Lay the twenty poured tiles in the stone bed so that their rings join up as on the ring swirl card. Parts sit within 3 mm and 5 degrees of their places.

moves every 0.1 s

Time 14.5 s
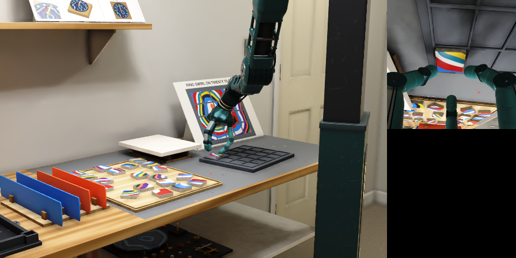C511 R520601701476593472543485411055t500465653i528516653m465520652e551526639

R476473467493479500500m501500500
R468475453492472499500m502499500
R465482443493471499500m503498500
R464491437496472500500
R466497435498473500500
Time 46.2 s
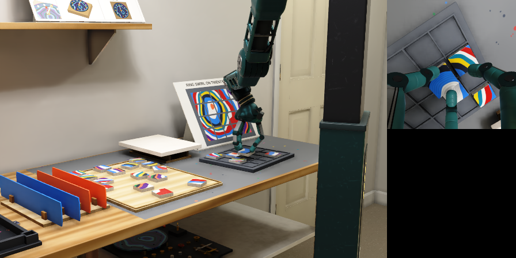C511 R548599696485597483403488519046t500470653i532518652m476514653e549521647

hold
B501500500
B505500500
B511500499
B512500497
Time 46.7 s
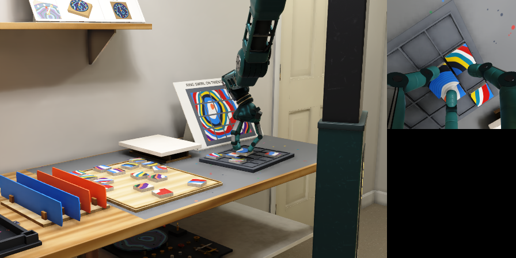C511 R546599696485597483402488518046t500470653i532518652m476514653e547521648

hold
hold
hold
hold
hold
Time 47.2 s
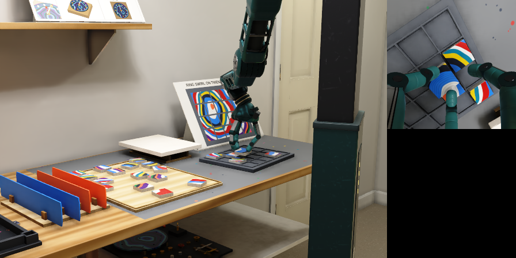C511 R545599697485597483403488520046t500470653i532518652m476514653e546521649

hold
hold
hold
hold
hold
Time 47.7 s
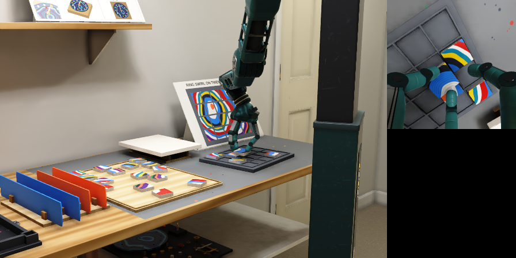C511 R544599697485597483403489519046t500470653i532518652m476514653e546521648

R504501499497500502500
R507503499494500503500
R509505500493501504500
R509506499493501504500
R507508499
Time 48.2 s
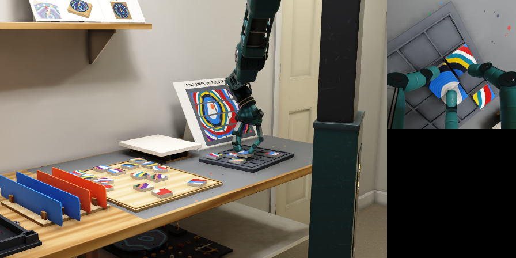C511 R548601697480594474403485522046t500470653i532518652m476514653e548515656

R503508499
R500507499500500500500
R499504499
R499503500
hold
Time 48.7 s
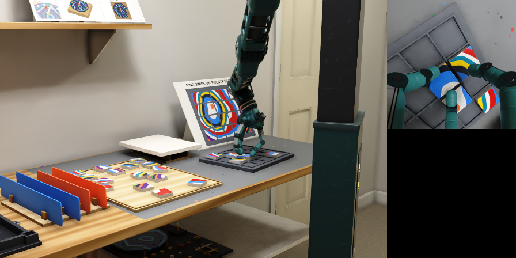C511 R548604696479594473404485522046t500470652i532518652m476514653e548510661

Rt500503500m501500500
Rt500505500
Rt500507500m502499499
R499500500t500508500m503498499
R498499500t500509499m504498498
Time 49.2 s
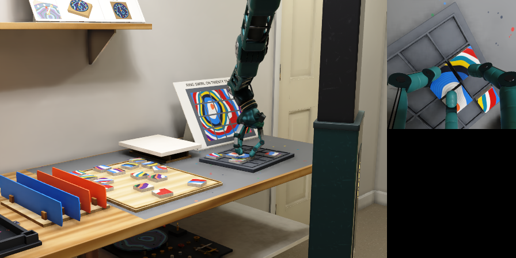C511 R548604696480594473404485522046t500473654i532518652m474515653e548510661

R498498500t500508498m507496498
R497499501
R498502501
R498504501
hold
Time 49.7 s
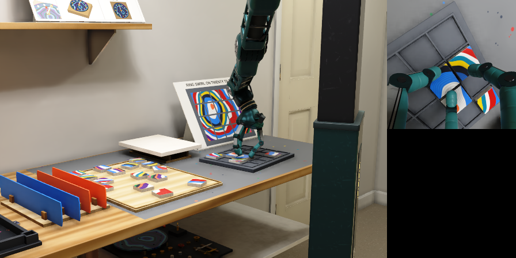C511 R548604696479594473404485522046t500472654i532518652m475515653e548509662

hold
Rt500501497m503498499
Rt500501495m505497498
R499501500t500501496m504498498
Rt500502501m501500500
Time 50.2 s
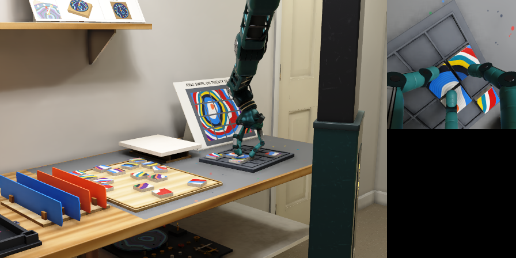C511 R548604696479594473404485522047t500470651i532518652m476514653e548509663

R500500500500499500500t500501503m499501501
Rt500501503i501501500m497502501
R500499499t500499501i502501500
R499499500t500498500i503502500m496502500
R499497500t500493499i506503500m494504500
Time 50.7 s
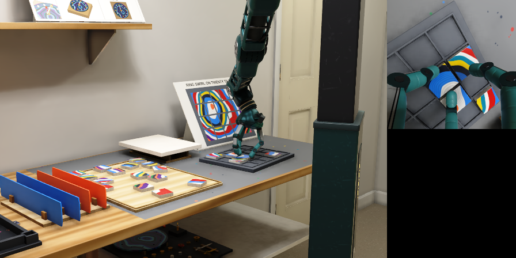C511 R548604696479594473403485521051t500469654i534520652m473515653e548510661

R495490501t500492499m492504500
R488483501499500499500t500494499i503502500m495503500
R468475502500500496500t500498499i499500500m498501499
R449473501502499494500i498499500m501500499
R437479497506499493500t500501499i497498500
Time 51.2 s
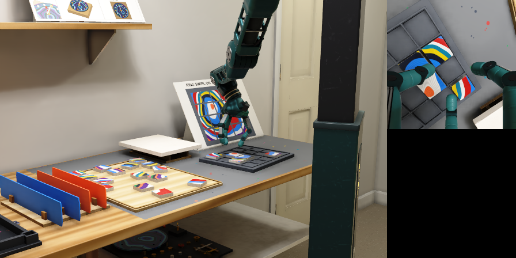C511 R532593697485596475402490520061t500463653i536521652m468518652e541515655

R434488493510499493500t500501500i496498500
R435496487514498494500i496497500
R438502483517498495500
R441504479520498497500
R443503477522498499500
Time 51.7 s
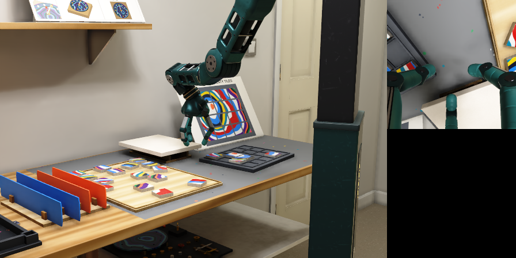C511 R500593690495600505401495515057t500464653i532518652m468518652e525521640

R445501471522500501500
R447502466520502503500
R453508460516506504500
R462515458511510505500
R476518466505510505500
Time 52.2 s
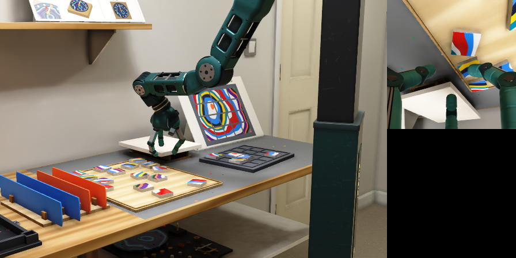C511 R476596671493594534404485522057t500464653i532518652m468518652e518525623

R488517478500508504500
R495510490
hold
R500500500
hold
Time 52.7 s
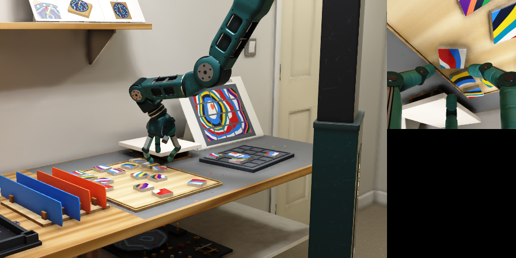C511 R474600667492594534405483527057t500464653i532518652m468518652e517525621

R500501500
R499505501499501500500
R498509501
R499511501500501500500
R500511500
